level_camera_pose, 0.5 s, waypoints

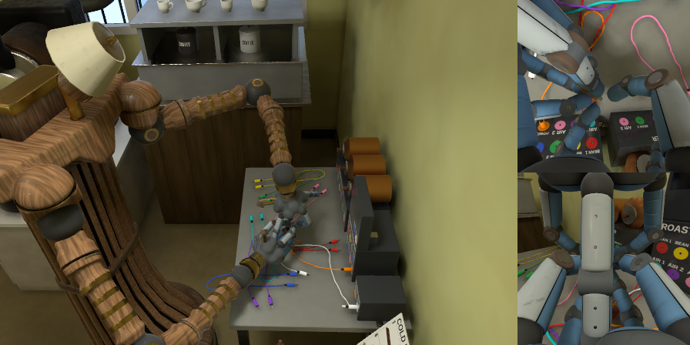R 65 1200 1105, 65 -3 76, 55 71 -44, 8, tips 0 -18 178, 15 0 178, 1 9 178, -11 1 179. L 86 1194 1131, 15 98 16, -74 1 67, 22, tips 0 21 162, 135 0 166, 0 -21 163, -144 0 159. Base. Camera 1328, -3 64 77, 100 5 0
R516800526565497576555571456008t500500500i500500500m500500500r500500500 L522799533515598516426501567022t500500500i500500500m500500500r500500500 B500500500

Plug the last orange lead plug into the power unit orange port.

R517800527565497576555570455000t500514492i479500487m499480487r522499486 L526796538515598515426501568022i520501482r498500498
